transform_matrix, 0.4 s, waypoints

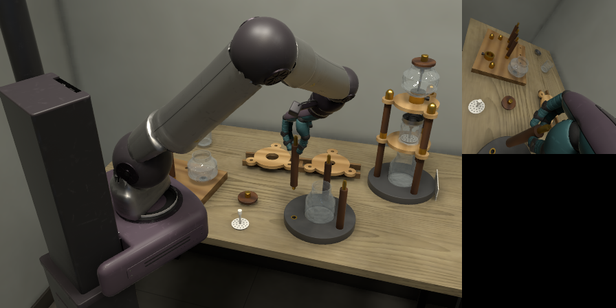R 469 -47 241, 2 1 -100, 14 99 1, 12, tips 15 33 124, 24 60 125, 6 59 125, -10 43 56, -22 42 51. Base. Camera -327 -701 848, 56 64 -52, 74 -68 -3
matrix: -0.991 0.135 0.017 0.469 0.136 0.991 0.010 -0.047 -0.015 0.013 -1.000 0.241; gripper: 0.012; thumb: 0.015 0.033 0.124; index: 0.024 0.060 0.125; middle: 0.006 0.059 0.125; ring: -0.010 0.043 0.056; little: -0.022 0.042 0.051
base: 0.000 0.000 0.000

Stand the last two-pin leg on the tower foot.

matrix: -0.990 0.137 0.014 0.466 0.137 0.990 0.007 -0.057 -0.013 0.009 -1.000 0.178; gripper: 0.000; thumb: 0.016 0.048 0.119; index: 0.022 0.052 0.122; middle: 0.006 0.051 0.122; little: -0.021 0.041 0.051
